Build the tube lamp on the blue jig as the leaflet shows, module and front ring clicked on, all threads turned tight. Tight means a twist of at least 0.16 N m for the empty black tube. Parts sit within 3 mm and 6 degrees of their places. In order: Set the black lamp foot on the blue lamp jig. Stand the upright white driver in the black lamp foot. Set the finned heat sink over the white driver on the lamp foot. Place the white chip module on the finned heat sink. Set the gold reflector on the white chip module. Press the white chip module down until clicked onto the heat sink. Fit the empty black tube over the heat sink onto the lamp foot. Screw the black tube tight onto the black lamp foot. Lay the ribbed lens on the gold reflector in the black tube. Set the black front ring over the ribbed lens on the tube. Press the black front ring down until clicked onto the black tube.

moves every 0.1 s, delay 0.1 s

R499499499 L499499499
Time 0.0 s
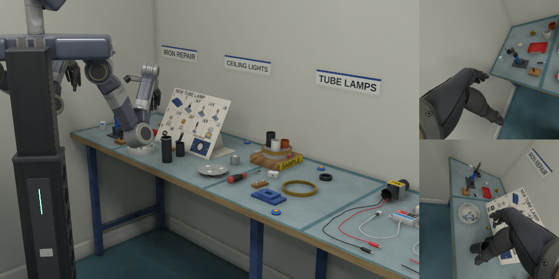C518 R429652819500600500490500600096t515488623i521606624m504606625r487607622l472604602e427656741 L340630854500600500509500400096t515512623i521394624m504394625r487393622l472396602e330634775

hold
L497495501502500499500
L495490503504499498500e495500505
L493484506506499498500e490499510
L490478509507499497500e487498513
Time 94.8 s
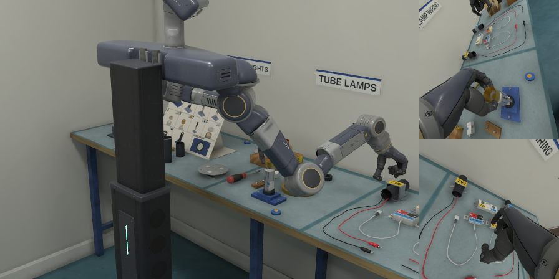C518 R651667651499600500592501540034t515513611i515581612m507543574r490540566l479539559e566644598 L557674717500600500404500527032t516478624i524431626m506431625r490457556l478458551e460613755

R521497484
R507498493
R500499499
Lt500479495m501510497
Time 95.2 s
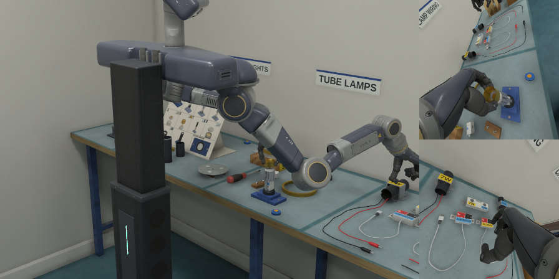C518 R659666645499600500593501536034t515513611i515581612m507543574r490540566l479539559e571639597 L557674717500600500404500527032t516478624i524431626m506431625r490457556l478458551e460613755

hold
R498499500
R498499500500501500500
hold
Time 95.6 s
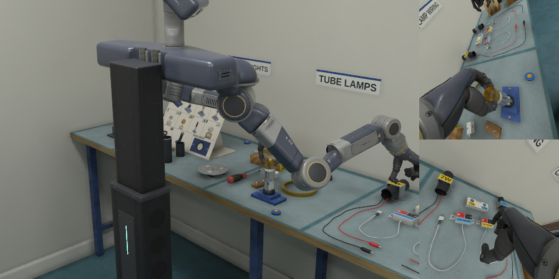C518 R659666645500600500593500536034t515513611i515581612m507543574r490540566l479539559e571640597 L556674717500600500404500527032t514478624i524431626m507430625r490457556l478458551e460613755

R497498501
hold
Lt503478494
R499499500
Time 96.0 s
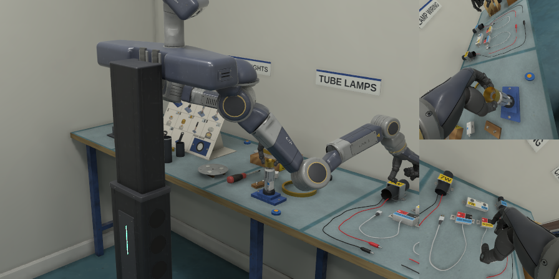C518 R658666645499600500594500535034t515513611i515581612m507543574r490540566l479539559e571640597 L556674717500600500404500527032t514478624i524431626m507430625r490457556l478458551e460613755

hold
L498502500
L498504501499500500500
L498505501
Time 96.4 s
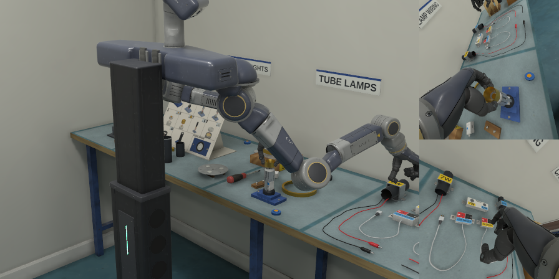C518 R658666645499600500594500535034t515513611i515581612m507543574r490540566l479539559e571640598 L556675717500600500404500527032t515478624i524431626m507430625r490457556l478458551e460613755

L498505500
L498505500
hold
hold
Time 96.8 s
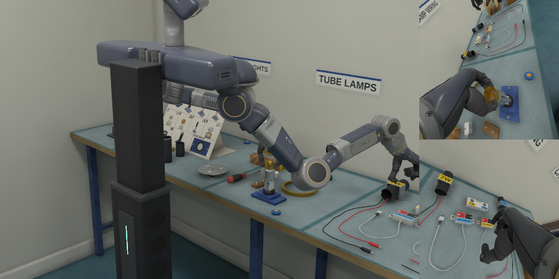C518 R658666645499600500594500535034t515513611i515581612m507543574r490540566l479539559e571640598 L556677717500600499404500527032t515478624i524431626m507430625r490457556l478458551e460614754

L499500500
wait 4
Lt503478495
Lt502489498i499506499m500505499
L498499500t499500500i500501500m500501500
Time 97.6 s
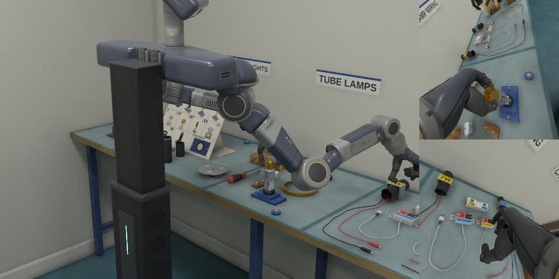C518 R658666645499600500594500535034t515513611i515581612m507543574r490540566l479539559e571640598 L556677717500600499404500527032t515478624i524431626m507430625r490457556l478458551e460614754

Lt500501500i500498500m500498500
Lt500502500i500497500m500497500
Lt500503500i500496500m500496500
Lt500504500i500494500m500494500r500501502l500501501
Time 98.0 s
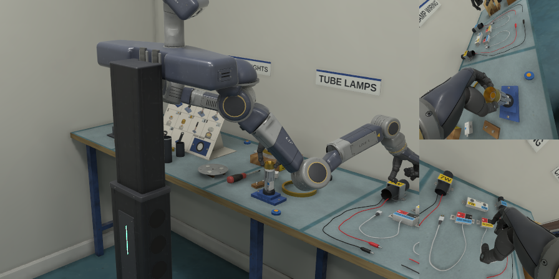C518 R658666645499600500594500535034t515513611i515581612m507543574r490540566l479539559e571640598 L556677717500600499404500527037t515480624i524429626m507428626r490457556l478458551e459614754

Lt500503500m500496500r500502506l501503503
Lt500501500i500498500m499498500r500501504l500501504
Lr500501503l500501503
Lt500499500r500501505l500499504
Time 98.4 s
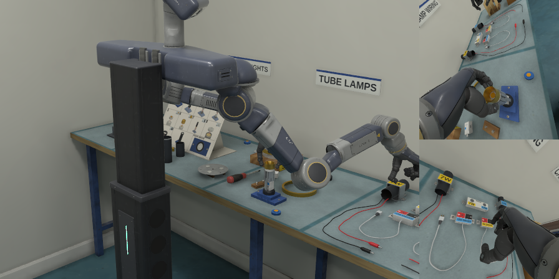C518 R658666645499600500594500535034t515513611i515581612m507543574r490540566l479539559e571640598 L556677717500600499404500527045t515484624i524423626m507423626r490459560l478460554e459614754

L499492500t500507500i500492500m500492500r500501505l501501504
L498479500l501501504
L492474505500499500500r500500502
L483479515500497500500
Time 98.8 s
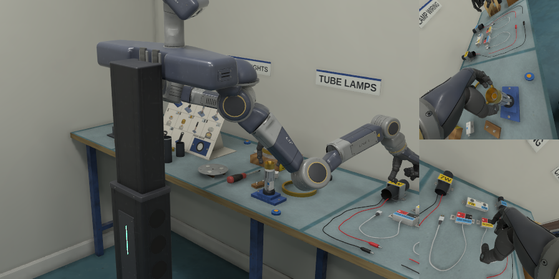C518 R658666645499600500594500535034t515513611i515581612m507543574r490540566l479539559e571640598 L556673717500600499404500527055t515488624i524418626m506418626r490460565l479461558e459613755

L471487527500496500500e466493507
L460494537500494500500e452493506
L453498543500492500500e445496501
L451499545500491500500e443497496
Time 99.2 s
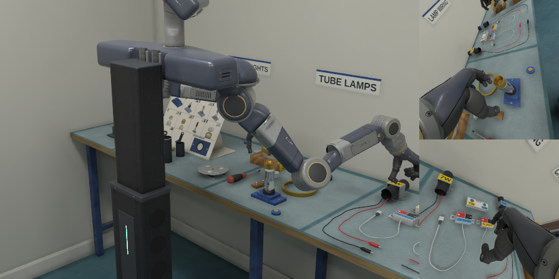C518 R659666645499600500594501535034t515513611i515581612m507543574r490540566l479539559e571640598 L547667725500600500402500522059t515490624i524416626m506416626r490460566l479461559e445609758

L451500545500491500500e445498491
L452501545500490500500e448500486
L452502544500489500500e453499483
L452503544500489501500e458498482
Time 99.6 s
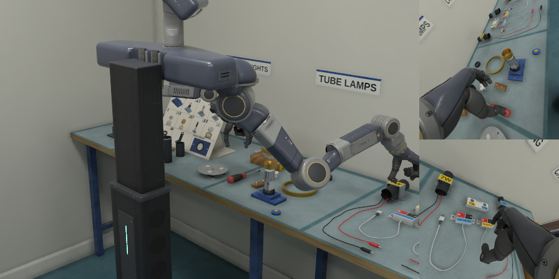C518 R658666645499600500594500535034t515513611i515581612m507543574r490540566l479539559e571640598 L523666748501600500400501506059t515490624i524416626m506416626r490460566l479461559e419608753

L452502545500488501500e464499481
L452502545500488500500e468499480
L452503545500488500500
L452503545500488501500
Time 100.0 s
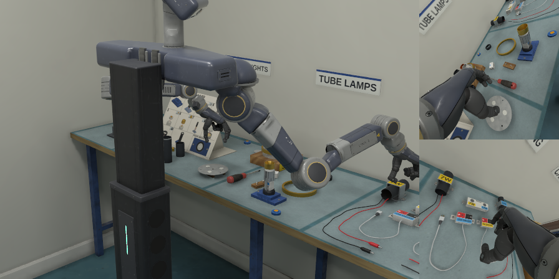C518 R658666645499600500594500535034t515513611i515581612m507543574r490540566l479539559e571640598 L505668765501600499400500490059t515490624i524416626m506416626r490460566l479461559e402608744

L452503544500489501500e483502485
L452503545501489500500e487500488
L452503545501489500500e491502490
L452503544500490500500e496504494
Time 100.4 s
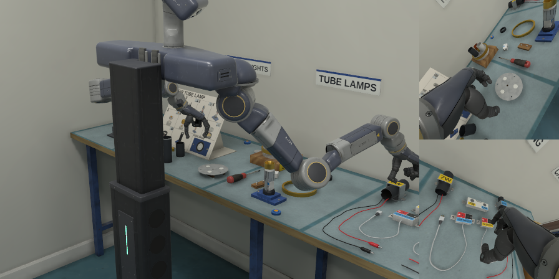C518 R658666645499600500594500535034t515513611i515581612m507543574r490540566l479539559e571640598 L481669788501600500404501471059t515490624i524416626m506416626r490460566l479461559e393609736

L452503544500490500500e500503499
L452504544501491501500e504502504
L456505542501493501500e508503507
L461506537500494500500e511503509
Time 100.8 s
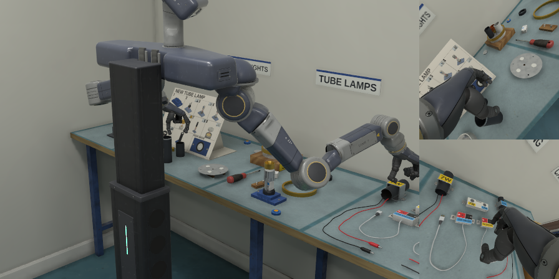C518 R658666646499600500594500535034t515513611i515581612m507543574r490540566l479539559e571640598 L459671808501600500410500457059t515490624i524416626m506416626r490460566l479461559e392611735

L471510526500496500500e511504508
L484516513501498501500e509507505
L494515504501499501500e506507502
hold
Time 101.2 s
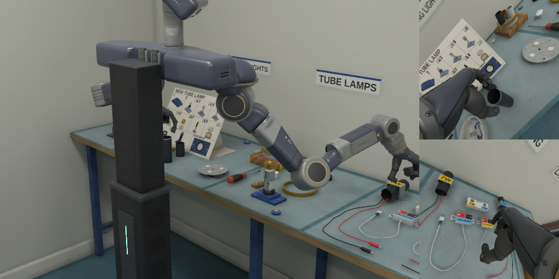C518 R658666646500600500594500535034t515513611i515581612m507543574r490540566l479539559e571640598 L447676820501600500413500451059t515490624i524416626m506416626r490460566l479461559e397613738

L500500499
hold
hold
L502506502
